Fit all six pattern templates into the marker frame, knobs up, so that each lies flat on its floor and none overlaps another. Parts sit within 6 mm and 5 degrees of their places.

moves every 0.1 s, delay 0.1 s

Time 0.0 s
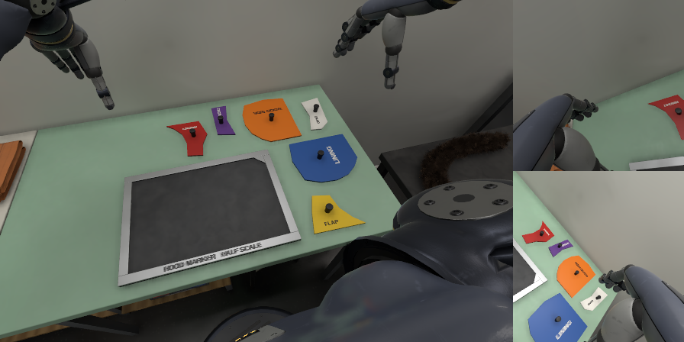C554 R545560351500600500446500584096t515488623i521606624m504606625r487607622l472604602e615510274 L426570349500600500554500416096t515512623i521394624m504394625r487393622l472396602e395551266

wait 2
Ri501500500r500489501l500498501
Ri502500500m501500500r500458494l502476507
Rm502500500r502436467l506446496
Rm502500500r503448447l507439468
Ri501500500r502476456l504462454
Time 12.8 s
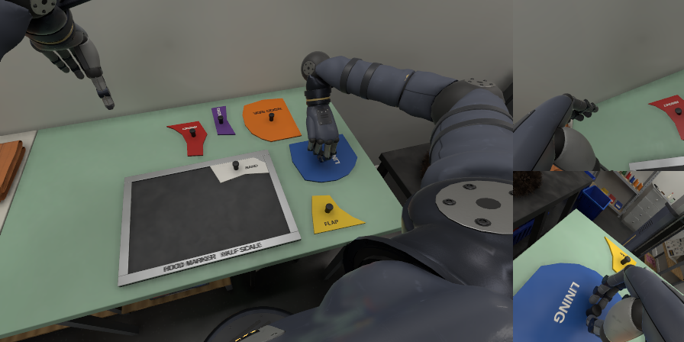C554 R544633362500600500522500402014t515532624i524561625m506561625r490540565l479539559e587569332 L426570349500600500554500416096t515512623i521394624m504394625r487393622l472396602e395551266

R500501500i500495500m500502500
Ri500495500
Ri500494500
Rt500503499i500499499m500497499
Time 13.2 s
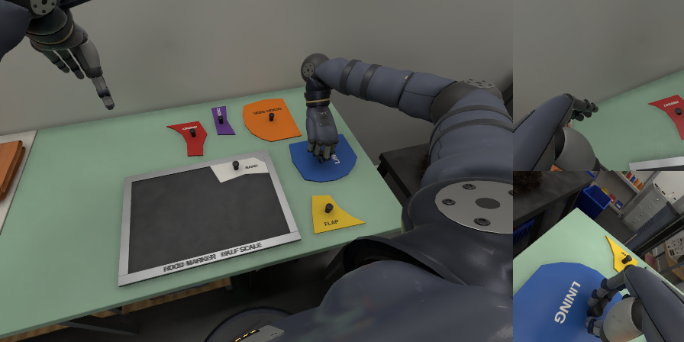C554 R544634362500600500522500402014t515530624i524556626m506562625r490540566l479539560e586569332 L426570349500600500554500416096t515512623i521394624m504394625r487393622l472396602e395551266

Rt500508498i499498498m500494499r500500498l500501498
Rt501512497i499497498m499492498r500500497l501500497
Rt500507498i499498499m500496499l501501497
Ri499497499r500500497l501501497
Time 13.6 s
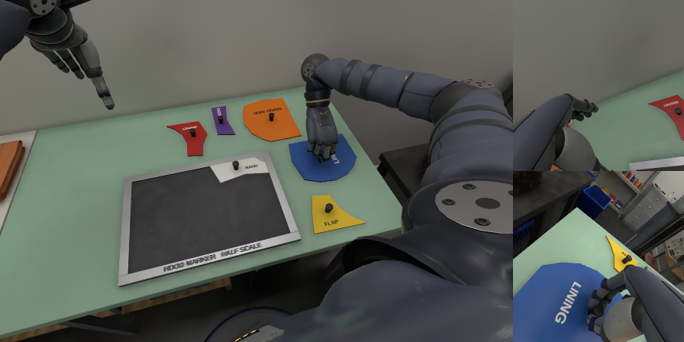C554 R544634362500600500522500402007t515534623i524555625m506558624r490540564l479539557e586569332 L426570349500600500554500416096t515512623i521394624m504394625r487393622l472396602e395551266

R500498500r500500497
R500495500t500505499l500500498
R500490500r500500497l500500498
R500482500
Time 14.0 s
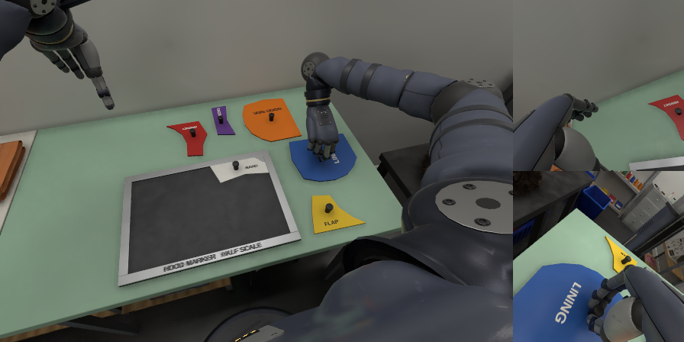C554 R544633363500600500522500402008t515534623i523555625m507558624r490540561l479540555e587569332 L426570349500600500554500416096t515512623i521394624m504394625r487393622l472396602e395551266

R500477499r500501497l500501498
R500483499t501506498i500496499m499497499l500501498
Rt501507498m499496499r500501498
Rt501508497i499495498m499496498r500501498l500501498
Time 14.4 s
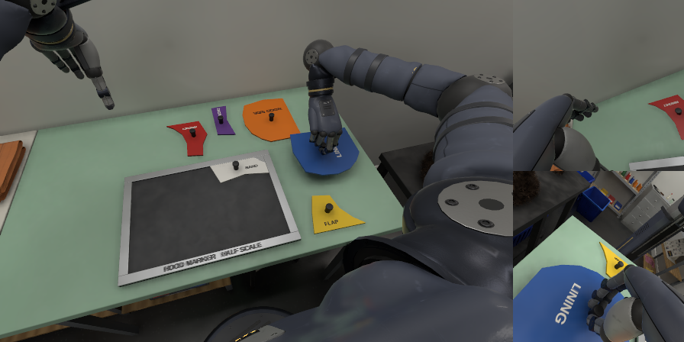C554 R544625363500600500522500402007t515534624i524555625m506558624r490541558l478541552e588567332 L426570349500600500554500416096t515512623i521394624m504394625r487393622l472396602e395551266

Rt500508498
R498498499500501500500m500495498r500501499
R491490493500508500500t500508498r499502499
R481483487500516499500
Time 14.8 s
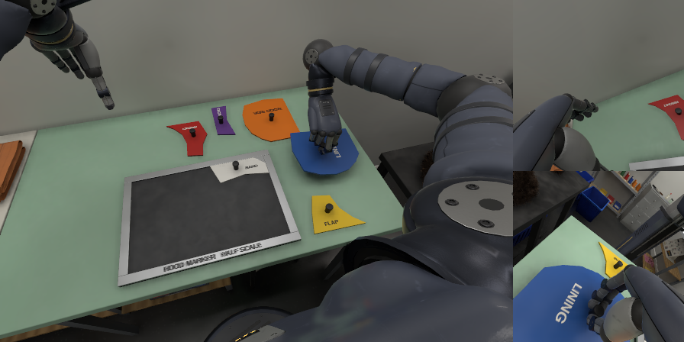C554 R543625362500600500520500402006t515534624i523554624m506557624r490542556l478542551e588567332 L426570349500600500554500416096t515512623i521394624m504394625r487393622l472396602e395551266

R472483481499524499500e504493499
R465487476498530499500e506495497
R461493472498534499500
R458497471498537499500
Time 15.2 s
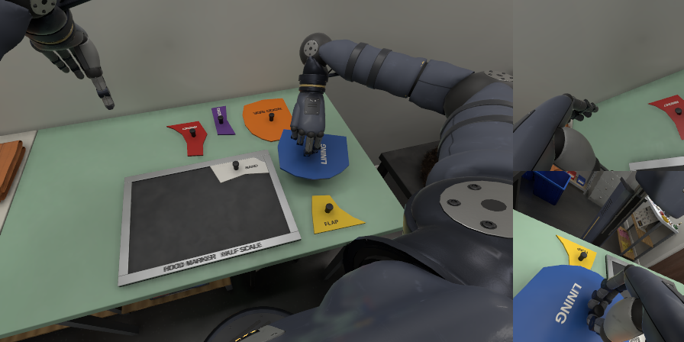C554 R530619353502600498482499402006t515534624i523554624m506557624r490543556l478542551e590565331 L426570349500600500554500416096t515512623i521394624m504394625r487393622l472396602e395551266

R457499470497538500500
R458499470497538501500
R458500470498537501500
R458500471498537501500
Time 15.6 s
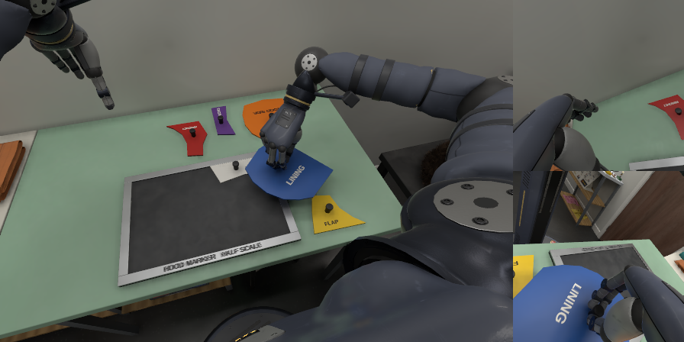C554 R512619340501600494433496425006t515534624i523554624m506557624r490543556l478542551e594565328 L426570349500600500554500416096t515512623i521394624m504394625r487393622l472396602e395551266

R461500472498535501500
R466501475498531501500
R473504481499524502500e500499500
R480509486499517502500
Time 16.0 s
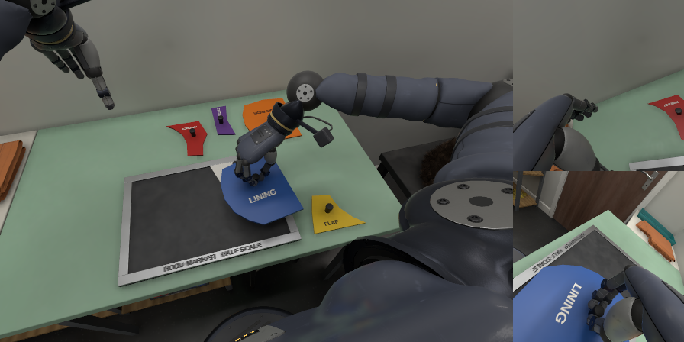C554 R497619329497600492407494465006t515534624i523554624m506557624r490543556l478542551e596565326 L426570349500600500554500416096t515512623i521394624m504394625r487393622l472396602e395551266

R490519492500509501500
R497526497500503501500
R500519500
hold
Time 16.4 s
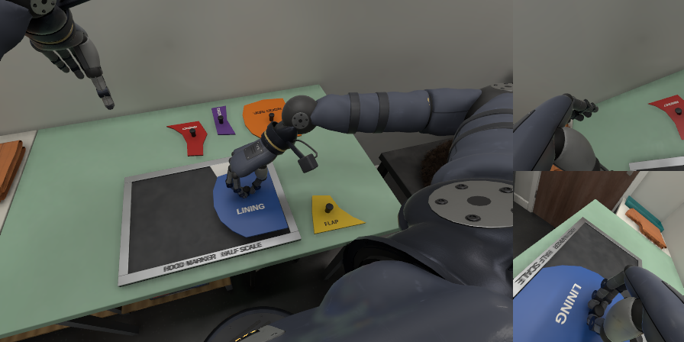C554 R493627327495600492403493476006t515534624i523554624m506557624r490543556l478542551e595567326 L426570349500600500554500416096t515512623i521394624m504394625r487393622l472396602e395551266

hold
hold
hold
R499502500502499499500
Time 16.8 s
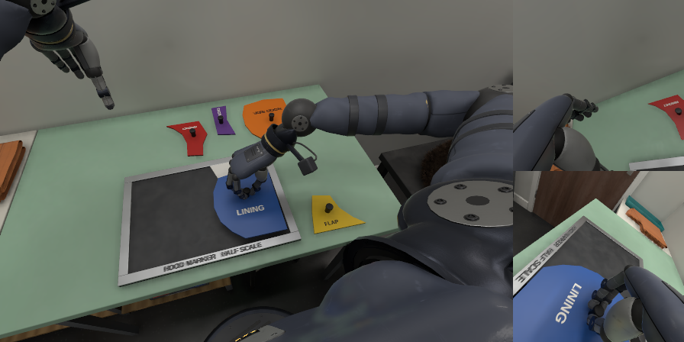C554 R493628327494600492403492476006t515534624i523554624m506557624r490543556l478542551e595568326 L426570349500600500554500416096t515512623i521394624m504394625r487393622l472396602e395551266

R498505499504498499500
R498506499
R500506499
R503504498
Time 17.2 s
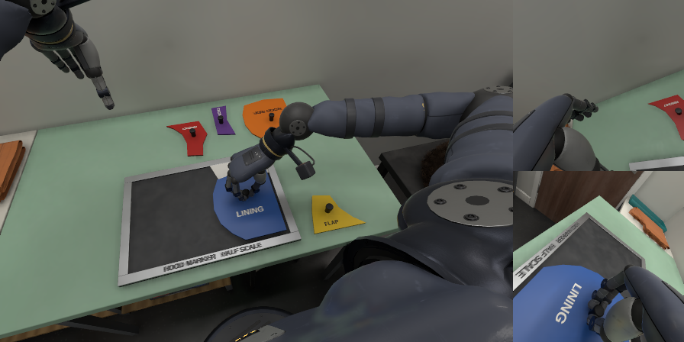C554 R492630327495600495404494474006t515534624i523554624m506557624r490543556l478542551e594569327 L426570349500600500554500416096t515512623i521394624m504394625r487393622l472396602e395551266

R505501497
R506499496
R505499496
R503501498500500499500t500509498i500497500m500495498
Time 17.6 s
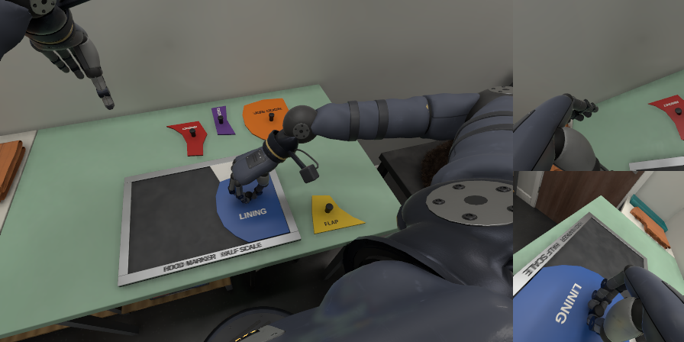C554 R494631325495600495404494474006t515534624i523554624m506557624r490543556l478542551e595568326 L426570349500600500554500416096t515512623i521394624m504394625r487393622l472396602e395551266

R501502500499500499500
R500503500498500499500
R500503500498500499500t500507498m500495498
R500502500t500502499i499499499m500498499
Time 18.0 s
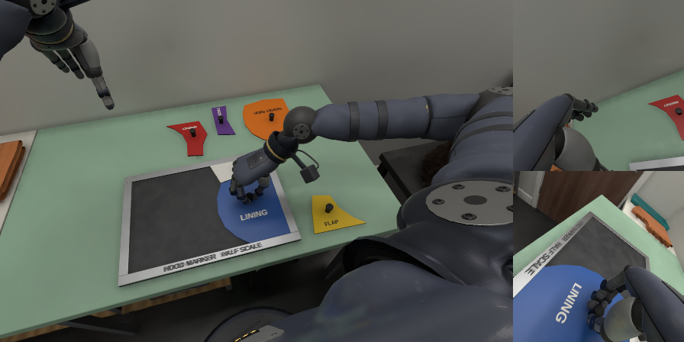C554 R495632325496600494404495474006t515535624i524554625m506558625r490543556l478542551e595568326 L426570349500600500554500416096t515512623i521394624m504394625r487393622l472396602e395551266

Rt500499500i500501500m500501500
Rt500498500i500503500m500502500
Rt500497500i500504500m500503500
hold
Rt500499500
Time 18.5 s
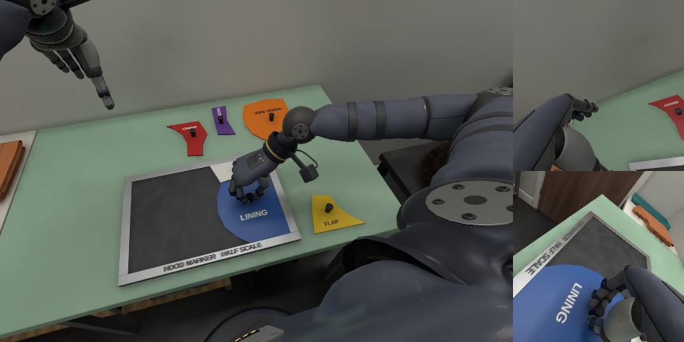C554 R495632325497600493404495474010t515533624i524556625m506559625r490543556l478542551e595569326 L426570349500600500554500416096t515512623i521394624m504394625r487393622l472396602e395551266

Rt500501500i500504500m500501500r500498502l500499502
R499500500t500501500i500504500m500501500r500499504l500499503
Rr501497505l501498506
Rr500499506l501499503
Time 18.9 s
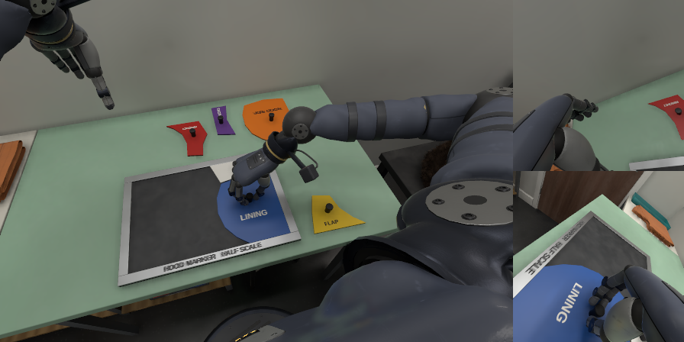C554 R494632325497600493404495474014t515532624i524561625m506561625r490542558l478541552e595569326 L426570349500600500554500416096t515512623i521394624m504394625r487393622l472396602e395551266

Rt500499500r500500504
Rr500500504l500500502
R500499500t500495500i500505500m500505500r500500502
R500494500501500499500r500500502
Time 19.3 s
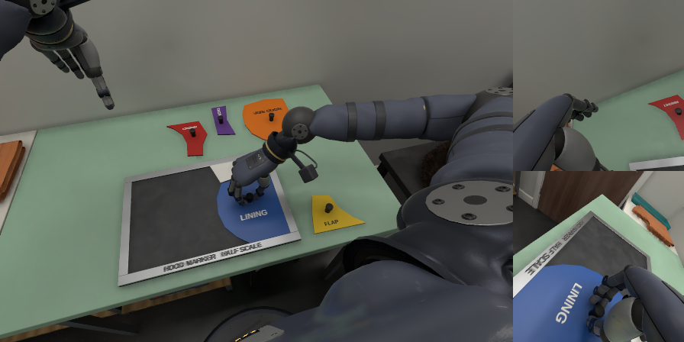C554 R494632325497600493404495474015t515531624i524562625m506562625r490541563l478540556e595569326 L426570349500600500554500416096t515512623i521394624m504394625r487393622l472396602e395551266

R500487500502500499500t500496500l500500502
R500481499503500499500r500500501
R499478500503500498500
R492479509503501498500m500501500l501500501
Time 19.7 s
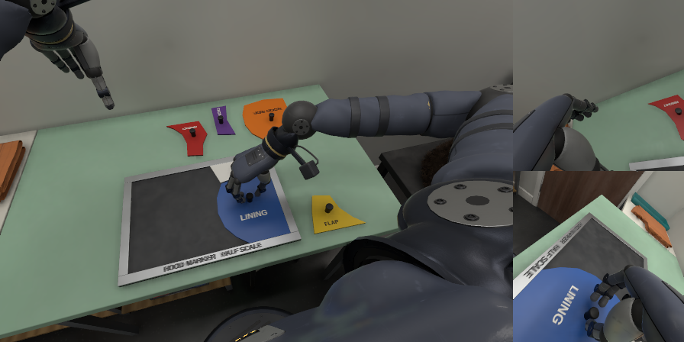C554 R494628325498600496404497474025t514527624i524567625m506567625r490541565l478540559e595567326 L426570349500600500554500416096t515512623i521394624m504394625r487393622l472396602e395551266

R484484520503502499500
R475492532502504499500l501499501
R469498540501504500500e468509519
R465501545500505500500e463508520
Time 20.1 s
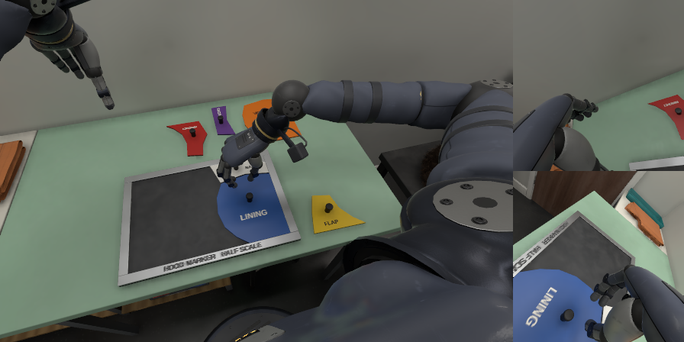C554 R488621334500600500403500477025t514527624i524567625m506567625r490540566l479539559e589568331 L426570349500600500554500416096t515512623i521394624m504394625r487393622l472396602e395551266

R464501547500505500500
R463501548500505500500
R463501548501505500500
R463501548501506500500
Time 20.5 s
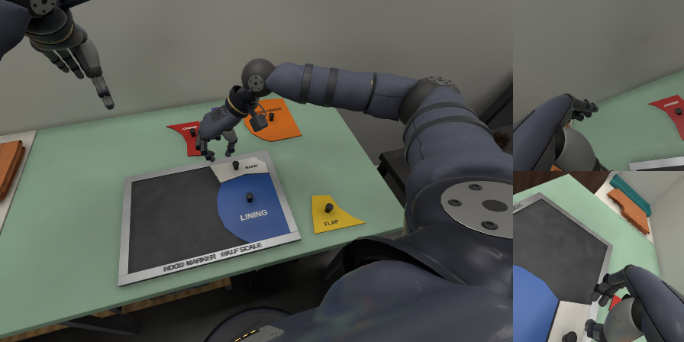C554 R473621353500600499401500484026t514527624i524567625m506568625r490540566l479539560e572572338 L426570349500600500554500416096t515512623i521394624m504394625r487393622l472396602e395551266

R464501548501506501500
R467501544501505501500
R470501539501504500500e456496505
R477501531501504500500
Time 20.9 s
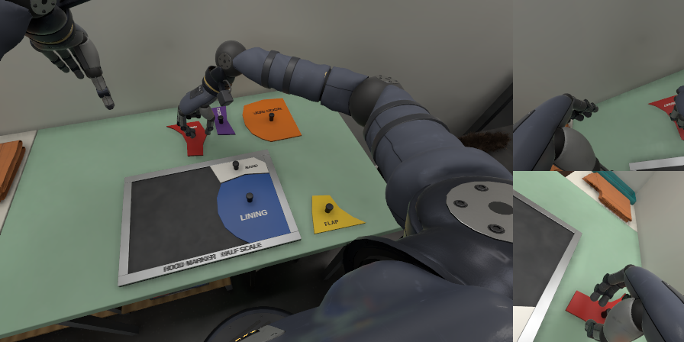C554 R457622373500600499400500492026t514527624i524567625m506568625r490540566l479539560e552574342 L426570349500600500554500416096t515512623i521394624m504394625r487393622l472396602e395551266

R484501522
R492501511
hold
hold
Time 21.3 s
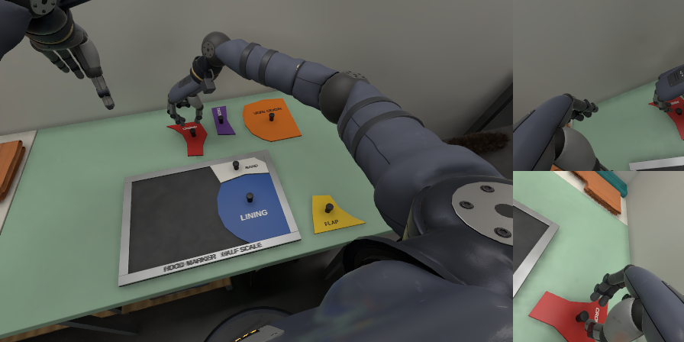C554 R450622383500600499400500495026t514527624i524567625m506568625r490540566l479539560e539573343 L426570349500600500554500416096t515512623i521394624m504394625r487393622l472396602e395551266

hold
R500511501t501503500i500498500m500497500
R500521501i500499500m500499500l500500499
R500524500t500502500i500498500m500498500
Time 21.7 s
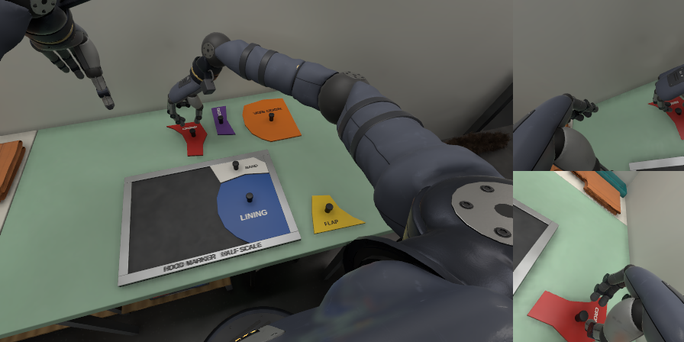C554 R450624384500600500400500495025t515527624i524567625m506567625r490540566l479539560e539573343 L426570349500600500554500416096t515512623i521394624m504394625r487393622l472396602e395551266

R500520500500501500500t500502500
R501515500t500506499i500497499m500497499r500500498l500501498
R501509500t500503500i500496500m500496500r500500501l500500501
R500504500t500502501r500500501l500500501
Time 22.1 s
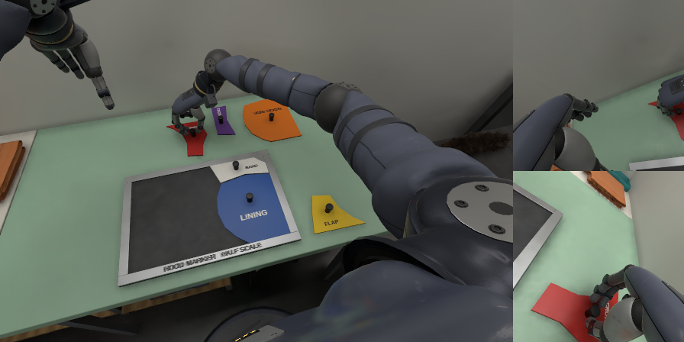C554 R450632383500600500400500496020t515530624i524565625m506565625r490540566l479539559e538577341 L426570349500600500554500416096t515512623i521394624m504394625r487393622l472396602e395551266

Rt500501501m500497501
Rt500503500i500496500m500496500
Rt500505500i500496500m500496500
Ri500496500m500495500
